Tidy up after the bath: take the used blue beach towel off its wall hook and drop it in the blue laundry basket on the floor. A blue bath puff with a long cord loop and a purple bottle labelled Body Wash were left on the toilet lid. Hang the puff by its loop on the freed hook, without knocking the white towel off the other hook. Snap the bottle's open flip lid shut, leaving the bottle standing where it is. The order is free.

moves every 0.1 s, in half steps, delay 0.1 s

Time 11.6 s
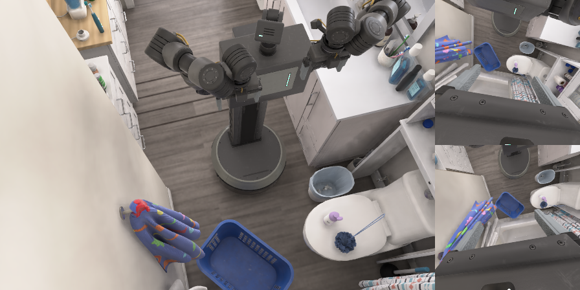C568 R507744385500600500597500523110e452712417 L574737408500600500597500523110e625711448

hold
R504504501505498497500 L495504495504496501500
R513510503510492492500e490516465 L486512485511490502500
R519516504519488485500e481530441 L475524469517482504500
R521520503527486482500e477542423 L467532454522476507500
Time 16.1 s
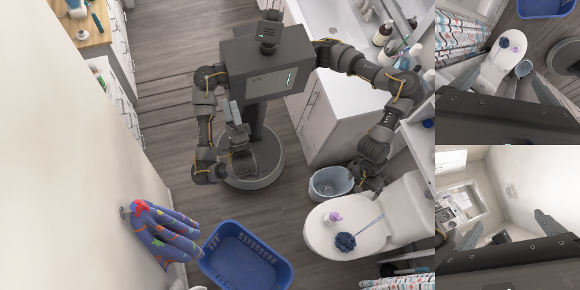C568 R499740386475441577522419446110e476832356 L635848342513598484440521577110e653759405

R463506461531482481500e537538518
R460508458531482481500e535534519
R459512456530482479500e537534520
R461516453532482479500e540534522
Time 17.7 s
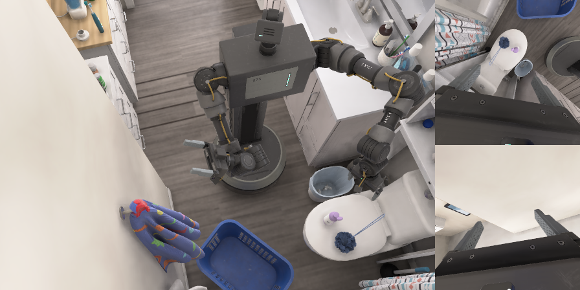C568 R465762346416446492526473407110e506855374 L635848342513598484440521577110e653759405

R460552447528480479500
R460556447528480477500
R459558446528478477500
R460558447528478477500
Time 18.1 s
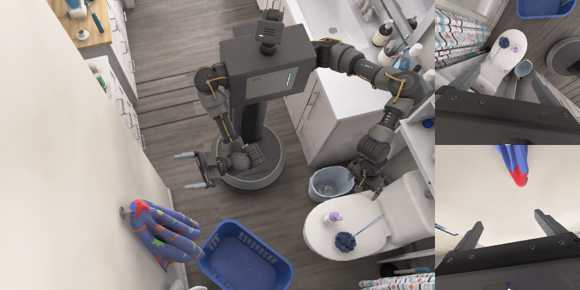C568 R456773335412463471536487408110e511855377 L635848342513598483440521577110e653759405

R462556449528476479500
R465556452526476480500e519488502
R473550461521478483500e524490505
R481540471516482488500
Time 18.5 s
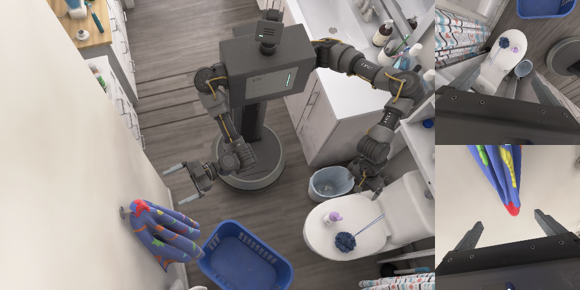C568 R448785325414483451550498413110e513854376 L635848342513598483440521577110e653759405

R488522484508490492500
hold
R500502500
hold
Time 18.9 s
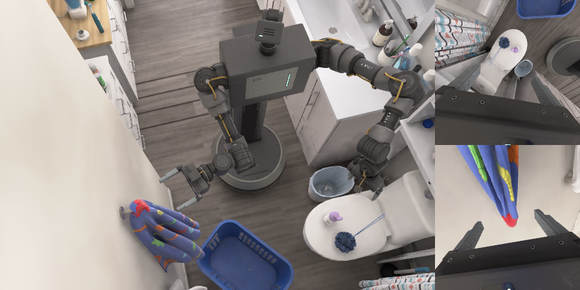C568 R446789322417490446555500416110e514853376 L635848342513598483440521577110e653759405

hold
R500498500
hold
R498498498
hold
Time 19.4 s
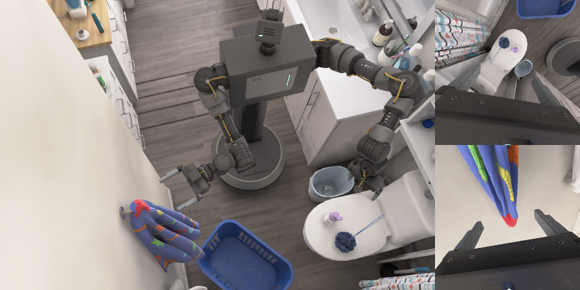C568 R447789322417490446555500416110e515853376 L635848342513598483440521577110e653759405

hold
hold
R491500496
R479500486
R460500476
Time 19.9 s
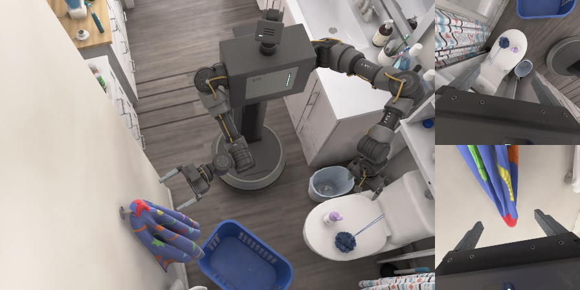C568 R446788322417490446555500416110e514852376 L635848342513598483440521577110e653759405

R446500467
R440500462
R440498460
R443498464
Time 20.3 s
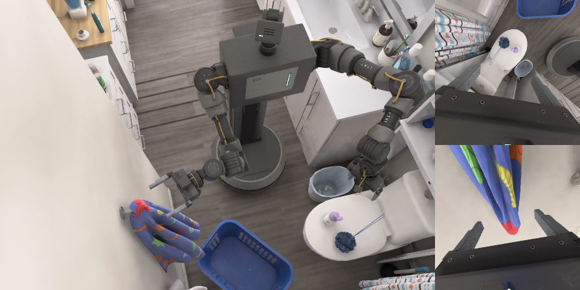C568 R435789314417490446554500416110e503851370 L635848342513598483440521577110e653759405

R448498467
R459500474
R474500483
R489500494
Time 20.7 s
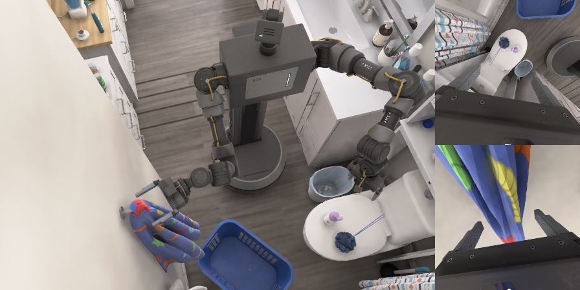C568 R426788309417490446555500416110e496851368 L635848342513598483440521577110e653759405

R496498499
hold
R500498500500500500460
R500500500500500500460
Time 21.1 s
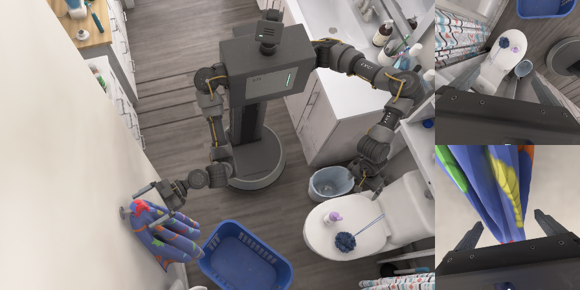C568 R424788308417490446555500416110e495850367 L635848342513598483440521577110e653759405

R500500500500500500460
R500500502500500500460
R502500502500500500460
R502500502500500500460
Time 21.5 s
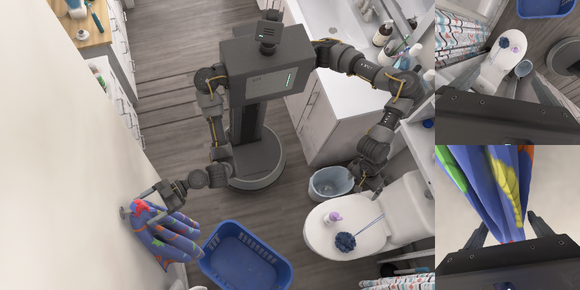C568 R424788308417490446555500416075e495850367 L635848342513598483440521577110e653759405

R500500500500500500490
R498500500500500500490
R498500500500500500490
R500498500500500500490
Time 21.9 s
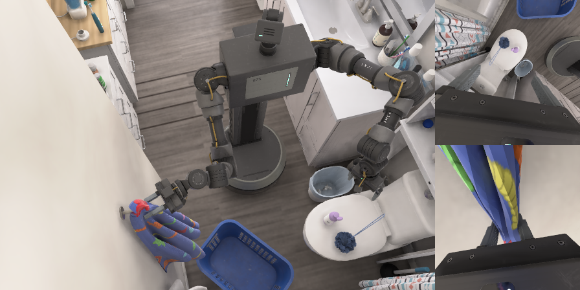C568 R424788308417490446555500416036e495850368 L635848342513598483440521577110e653759405

R500498500500500500490
R502500500500500500490
R500500502500500500490
R500500502500500500490
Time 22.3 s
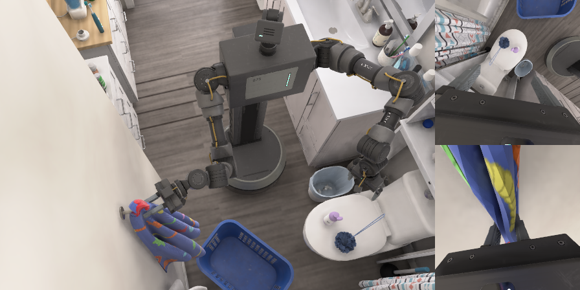C568 R424788308417490446555500416024e495850367 L635848342513598483440521577110e653759405

R500500500500500500491
R500500500500500500491
R500500500500498500494
R500500500500498500494
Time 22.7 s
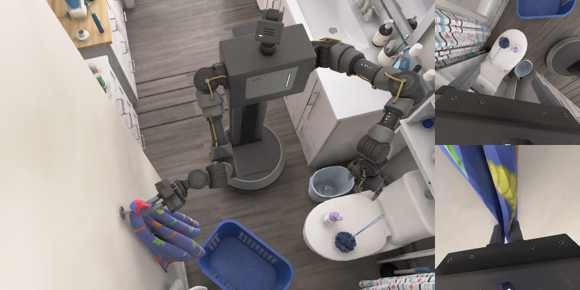C568 R424788308417490446554500416012e495850367 L635848342513598483440521577110e653759405

R500500500500500500494
R500500500500500500495
R500500500500500500495
R500500500500500500495
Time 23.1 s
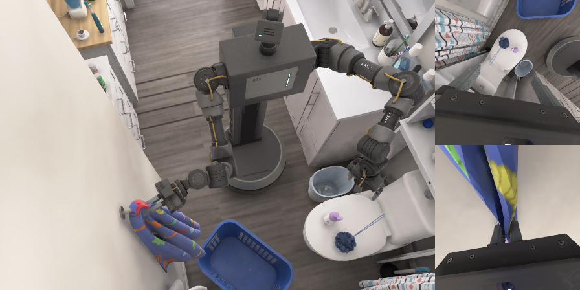C568 R424788308417490446555500416010e495850368 L635848342513598483440521577110e653759405

hold
hold
hold
hold
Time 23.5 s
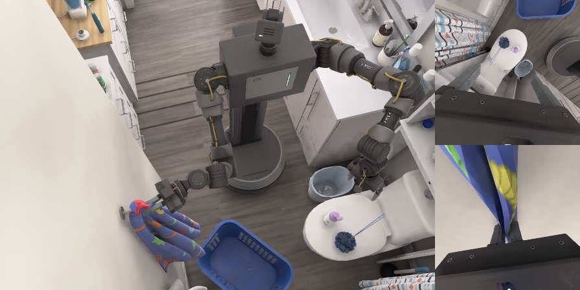C568 R424788308416490446554500416010e495850368 L635848342513598483440521577110e653759405

hold
hold
hold
R502500502
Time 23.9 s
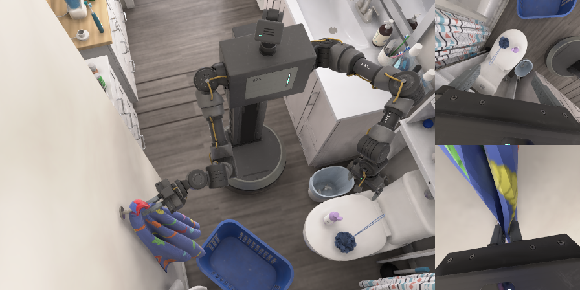C568 R424788308416490446554500416010e495850368 L635848342513598483440521577110e653759405

hold
hold
R500500500
hold
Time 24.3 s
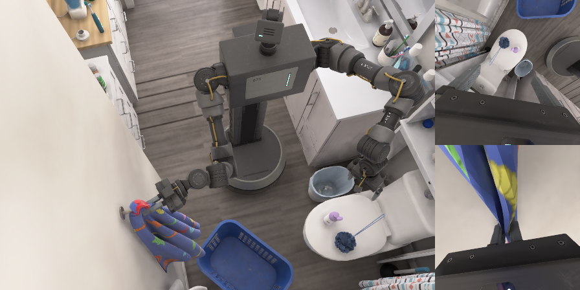C568 R424788308416490446554500416010e495850368 L635848342513598483440521577110e653759405

hold
R511494502
R524484505
R539470510500498500500
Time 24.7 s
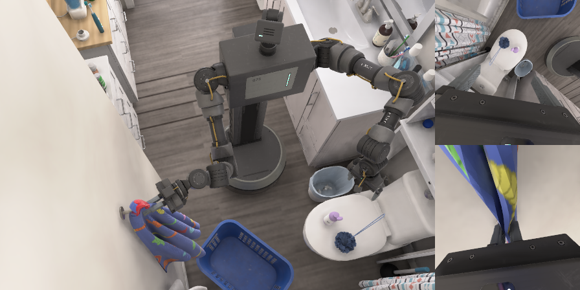C568 R425788308417490446554500416010e496850368 L635848342513598483440521577110e653759405

R548456514
R546440512498496502500
R539420512495494505500
R526404507493492508500
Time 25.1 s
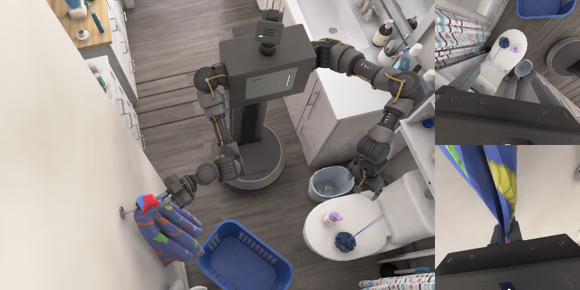C568 R434779310418489445556500417010e503844366 L635848342513598484440521577110e653759405

R517392504493490508500
R513388501493488508500e497424468
R516390500493488508500
R523400495495486507500
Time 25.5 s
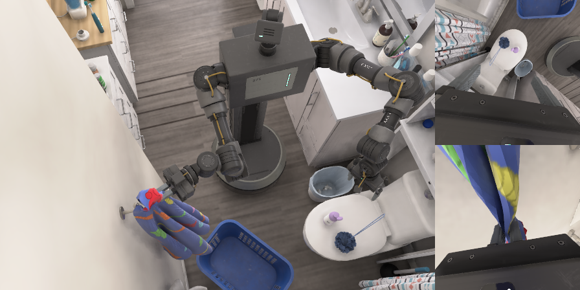C568 R437758310422483440561500421010e505830360 L635848342513598484440521577110e653759405

R534412488497482505500
R547432481498478502500
R560450474500474502500
R570472466504470499500
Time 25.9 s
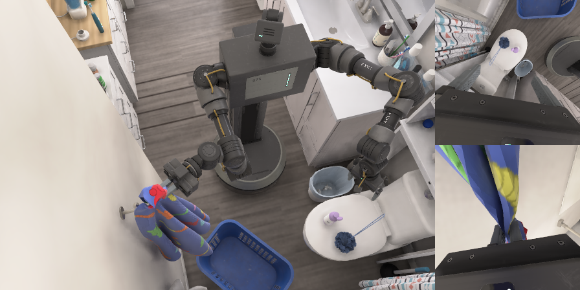C568 R445742307430480431570500429010e508815357 L635848342513598484440521577110e653759405

R581488460507468496500
R591502455509466494500
R596512454511464494500
R598524454513464493500
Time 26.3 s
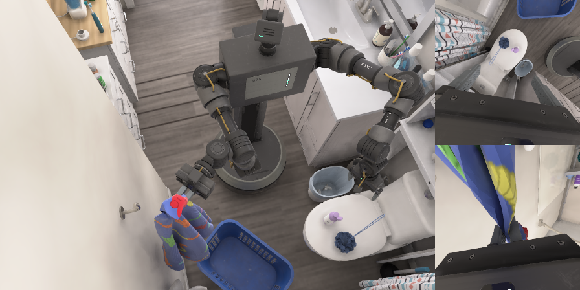C568 R461740298446486417584501445009e515808359 L635848342513598484440521577110e653759405

R597530458513466493500
R596540460513466495500
R596548462514466497500
R595556465516466497500
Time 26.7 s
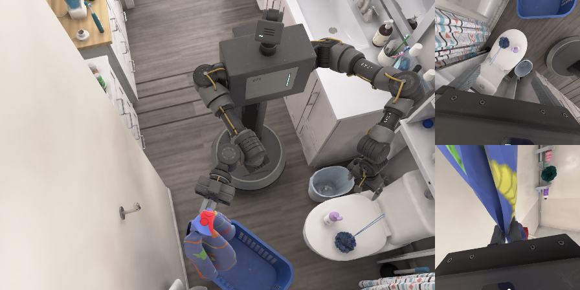C568 R481748289467497406594502467009e523807363 L635848342513598484440521577110e653759405

R594558469516468497500
R594562469516468498500e508524508
R594562471514468499500e494534501
R586558473514470497500e480534494
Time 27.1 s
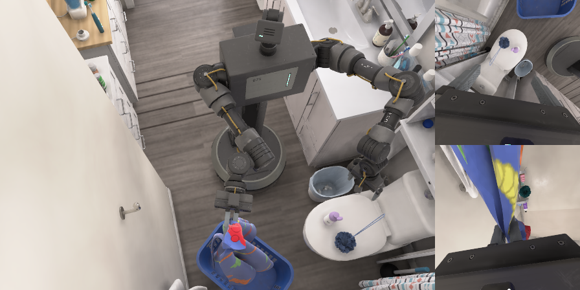C568 R503762281490509401599503490009e527813366 L635848342513598483440521577110e653759405

R578552474514472497500e475532491
R567544479512476499500e473530490
R558538483510478500500e471530490
R546530488508482498500e476528493
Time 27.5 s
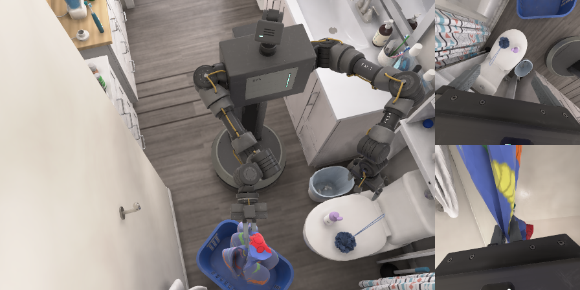C568 R516772276505517402600502505009e524818365 L635848342513598484440521577110e653759405

R535522492506486499500e483522496
R521514495504490499500e487516497
R514504497e491510498
R506500501500496500500
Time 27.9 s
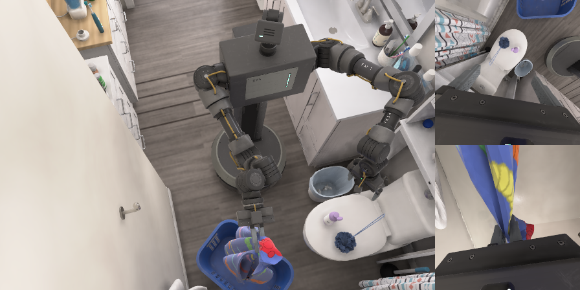C568 R523776273513521403599500513009e520823364 L635848342513598484440521577110e653759405

hold
hold
hold
hold
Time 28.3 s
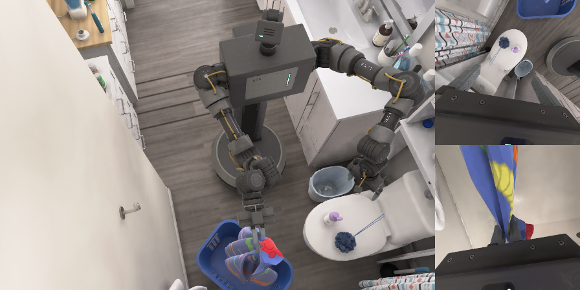C568 R523777273514521403599501514009e520824364 L635848342513598484440521577110e653759405

hold
R499494504502498500500
hold
hold
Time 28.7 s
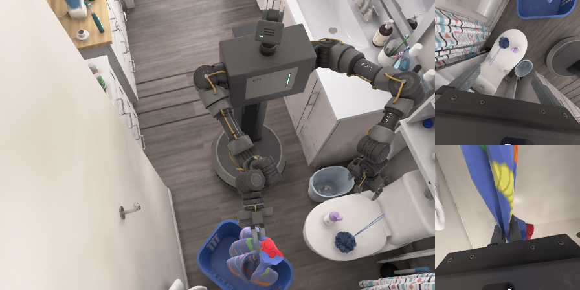C568 R523776273514521403599500514009e520823364 L635848342513598484440521577110e653759405

hold
hold
hold
hold
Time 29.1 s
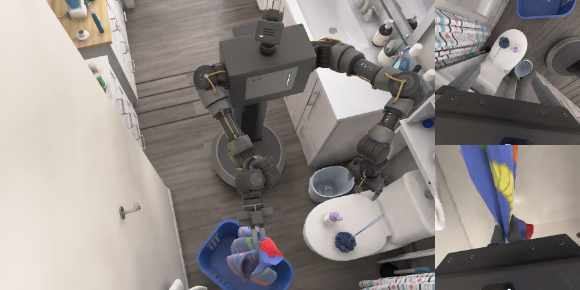C568 R523776273514521403599500515009e519823364 L635848342513598484440521577110e653759405

hold
hold
hold
hold
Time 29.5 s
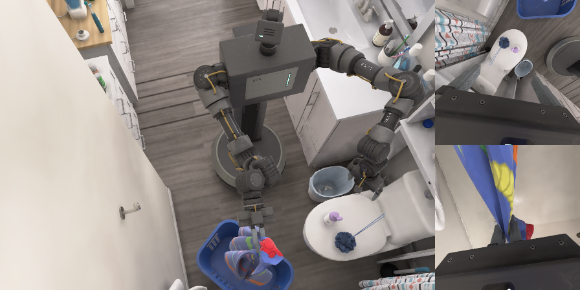C568 R523776273514521403599500515009e519823364 L635848342513598484440521577110e653759405

hold
hold
hold
hold
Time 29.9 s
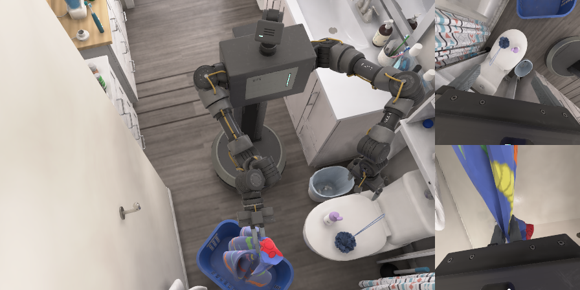C568 R523776273514521403599500514009e519823364 L635848342513598484440521577110e653759405

hold
hold
hold
hold
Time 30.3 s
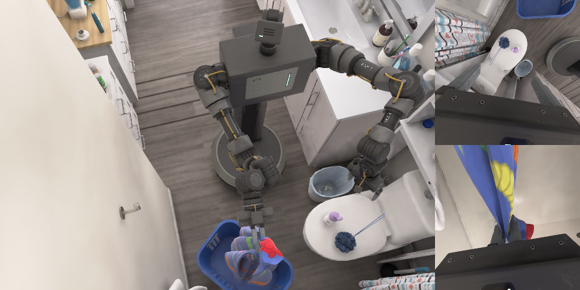C568 R523776273514521403599500514009e519823364 L635848342513598484440521577110e653759405

hold
hold
hold
hold
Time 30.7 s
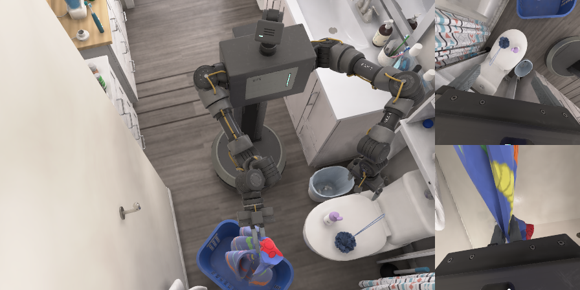C568 R523776273514521403599500515009e519823364 L635848342513598484440521577110e653759405

hold
hold
hold
hold
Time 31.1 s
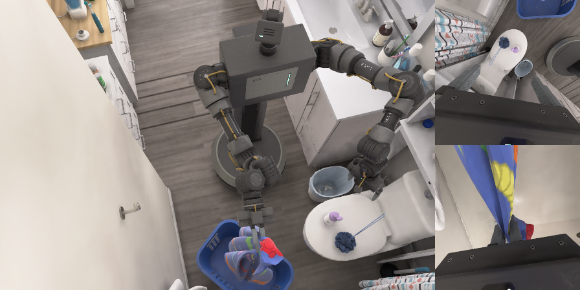C568 R523776273514521403599500515009e519823364 L635848342513598484440521577110e653759405

hold
hold
hold
hold
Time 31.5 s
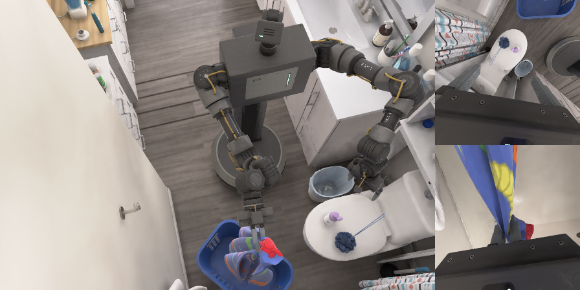C568 R523776273514521403599500515009e519823364 L635848342513598484440521577110e653759405

hold
hold
hold
hold
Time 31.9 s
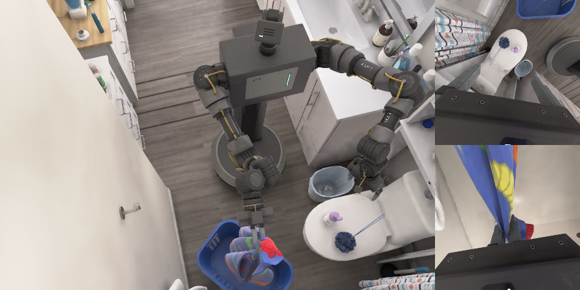C568 R523776273514521403599500515009e519823364 L635848342513598484440521577110e653759405

hold
hold
hold
hold
